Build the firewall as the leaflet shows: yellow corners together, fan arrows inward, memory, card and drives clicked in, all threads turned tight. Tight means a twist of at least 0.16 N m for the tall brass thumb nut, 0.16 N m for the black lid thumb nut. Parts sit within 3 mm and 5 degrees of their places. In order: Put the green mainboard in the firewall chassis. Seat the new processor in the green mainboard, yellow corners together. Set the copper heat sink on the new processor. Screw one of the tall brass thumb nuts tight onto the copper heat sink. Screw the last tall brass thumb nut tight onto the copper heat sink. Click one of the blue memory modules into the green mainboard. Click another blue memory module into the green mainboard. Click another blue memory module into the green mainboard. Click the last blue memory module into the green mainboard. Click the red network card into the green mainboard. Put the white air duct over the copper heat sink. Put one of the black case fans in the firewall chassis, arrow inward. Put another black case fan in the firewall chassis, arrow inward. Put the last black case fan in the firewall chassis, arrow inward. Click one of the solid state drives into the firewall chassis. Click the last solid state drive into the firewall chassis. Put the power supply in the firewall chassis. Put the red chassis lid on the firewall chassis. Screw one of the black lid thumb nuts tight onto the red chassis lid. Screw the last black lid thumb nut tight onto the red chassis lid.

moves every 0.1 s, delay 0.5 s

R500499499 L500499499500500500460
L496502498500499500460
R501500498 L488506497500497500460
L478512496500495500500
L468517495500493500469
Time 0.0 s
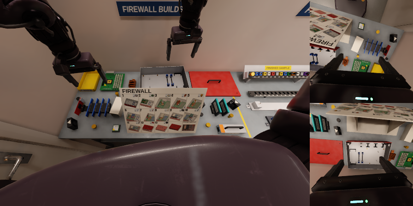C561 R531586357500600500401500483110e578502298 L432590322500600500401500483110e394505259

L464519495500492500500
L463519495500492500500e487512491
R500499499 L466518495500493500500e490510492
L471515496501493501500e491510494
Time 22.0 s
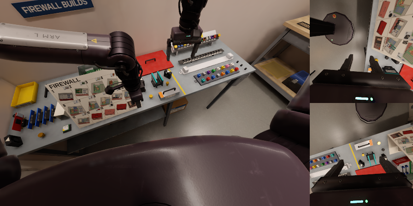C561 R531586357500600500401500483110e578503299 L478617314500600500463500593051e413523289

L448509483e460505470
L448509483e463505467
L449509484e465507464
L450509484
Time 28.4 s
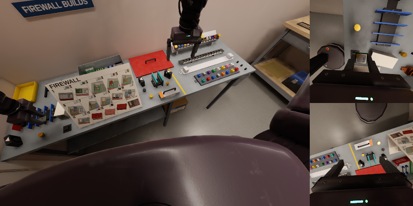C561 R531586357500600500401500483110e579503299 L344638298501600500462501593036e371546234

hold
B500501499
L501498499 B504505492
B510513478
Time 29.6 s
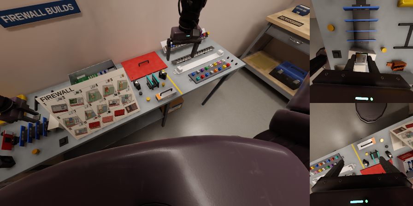C561 R531586358500600500401500483110e578503300 L338638300500600500462500593036e371546238

B518522461
B511514476
B504505491
hold
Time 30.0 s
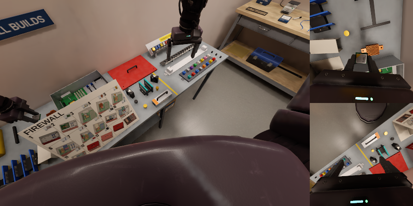C561 R532586357500600500401500483110e580503298 L339638300500600500462500593036e372546236

hold
hold
hold
hold
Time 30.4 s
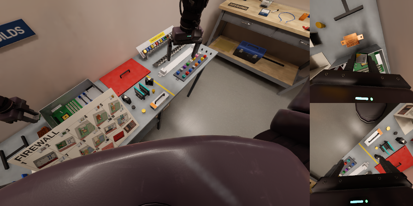C561 R532586357500600500401500483110e581503297 L339638299500600500462501593036e372545235

hold
hold
hold
hold
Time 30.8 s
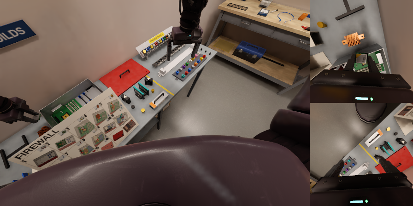C561 R531586358500600500401500483110e578503299 L338637300500600500462500593036e370546237

L510499505500493500500
L518499513500485500500
L527499520500477500500
L534500524500472500500
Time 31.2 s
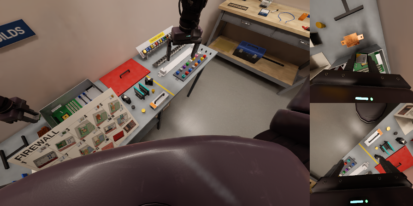C561 R532586357500600500401500483110e579503299 L339638299500600500462500593036e371546236

L531508520500476500500
L522516514500482500500
L511526506501490500500
L504533501
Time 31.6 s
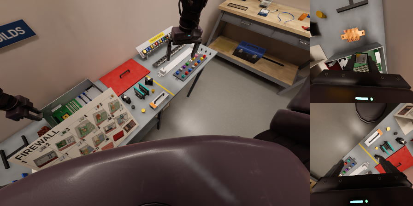C561 R532586357500600500401500483110e579503299 L345638305500600500443500583036e372546239

L501533499
L501527499500500500500
R502500499 L501518499
L501510499
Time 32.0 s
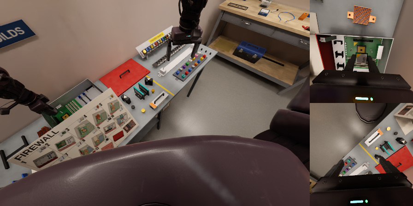C561 R531586357500600500401500483110e579503299 L354645312500600500423500564036e372548245

L502504499
hold
hold
hold
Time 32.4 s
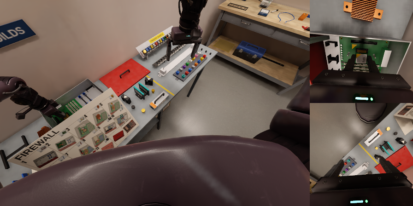C561 R531586357500600500401500483110e579503299 L355658312500600500423500564036e374553248

hold
hold
hold
hold
L501502499
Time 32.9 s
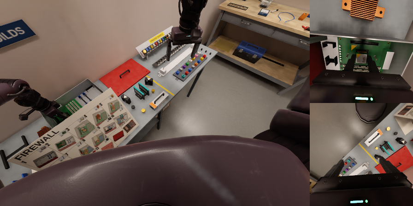C561 R531586357500600500401500483110e579503299 L355659312500600500423500564036e374553249

L501505499
L501508499e503503510
L501508499e503503510
L501504500e503502506
hold
L501499499
hold
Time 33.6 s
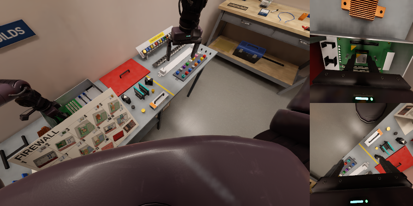C561 R531586357500600500401500483110e579503299 L355661312500600500423500564036e375554250

L501499499500500501510
L501499499500499500508
hold
L501499499500500500500
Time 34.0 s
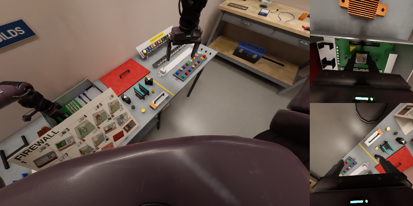C561 R531586357500600500401500483110e579503299 L355663312500600500423500564036e375554251

hold
hold
L502497499
L502490499
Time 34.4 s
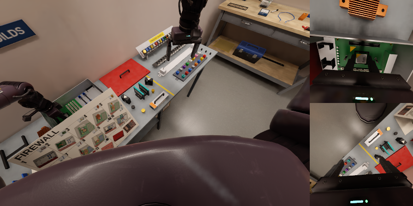C561 R531586357500600500401500483110e579503299 L354663312500600500422500563045e375554251

L501479499
L501467499
L501459498
L501458497500498500500
L499462495500494500520
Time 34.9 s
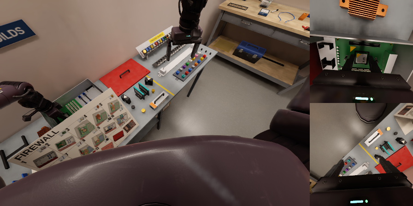C561 R531586357500600500401500483110e579503299 L355662312500600500423500563044e375554250

L494473489500485500500
L490483484500476500500
L486492479500468500500
L484497476500464500500
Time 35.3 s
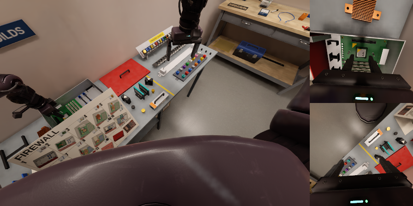C561 R531586357500600500401500483110e579503299 L355648312500600500422500563044e373549244

L484500474500462500500
L484499475500462500500
L484499476500462500500
L484499476500462500500
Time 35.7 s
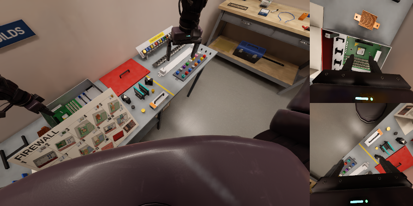C561 R531586357500600500401500483110e579503299 L351637307500600501408500539058e371547237

L484501477500464500500
L486505478500467500500
L490515484500476500500
L494526490500486500500
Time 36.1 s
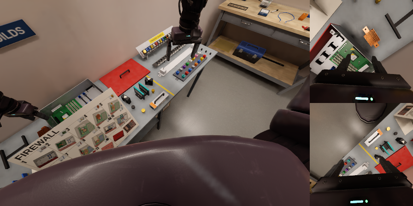C561 R531586357500600500401500483110e579503299 L343638296500600500402500482064e370549229

L499531496500494500500e500503511
L501530499e501502514
L501521500
L501513498
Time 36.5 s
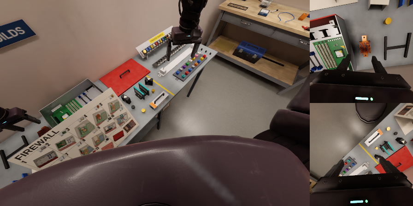C561 R532586357500600500401500483110e579503299 L337639288500600500421500439064e370549225

L502505498
hold
hold
hold
